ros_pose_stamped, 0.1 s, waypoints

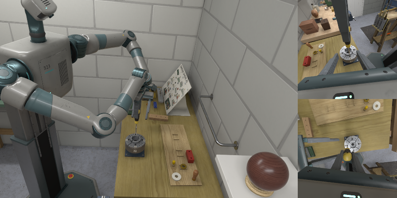R 472 221 254, 0 1 -100, 10 -100 -1, 31. L 467 277 197, 17 -77 -61, -98 -22 0, 75. Camera 843 -751 1043, -25 80 -54, 93 35 8
right_pose: {position: {x: 0.4719, y: 0.2214, z: 0.2542}, orientation: {x: -0.999, y: -0.048, z: -0.001, w: 0.004}}
right_gripper: {position: 0.0311}
left_pose: {position: {x: 0.4673, y: 0.2773, z: 0.1974}, orientation: {x: 0.702, y: -0.561, z: 0.343, w: 0.274}}
left_gripper: {position: 0.0747}

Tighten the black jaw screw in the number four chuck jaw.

right_pose: {position: {x: 0.4697, y: 0.2200, z: 0.2530}, orientation: {x: -0.976, y: 0.216, z: 0.000, w: 0.000}}
right_gripper: {position: 0.0212}
left_pose: {position: {x: 0.4677, y: 0.2768, z: 0.1978}, orientation: {x: 0.701, y: -0.562, z: 0.344, w: 0.273}}
